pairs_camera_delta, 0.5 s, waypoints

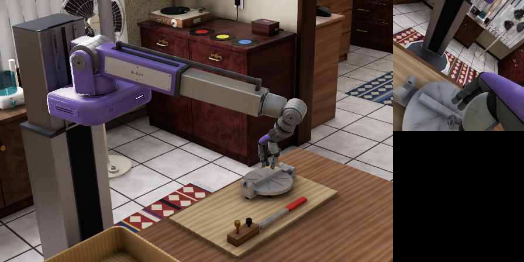R 246 112 2034, 8 95 30, -61 -19 77, 18, tips 15 32 122, 24 66 123, 6 64 123, -8 32 78, -18 32 70. Base. Camera 1054, -4 -91 -41

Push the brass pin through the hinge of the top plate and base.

position x=-8 y=-8 z=-23 rotation rx=+0.8 ry=+10.8 rz=+5.5 grip=+2 thumb thumb_x=+0 thumb_y=-2 thumb_z=+1 index index_x=+1 index_y=-1 index_z=+0 middle middle_x=+0 middle_y=+1 middle_z=+0 ring ring_x=+0 ring_y=+0 ring_z=+0 little little_x=+0 little_y=+1 little_z=+1 | base forward=+0 left=+0 turn_left=+0.0
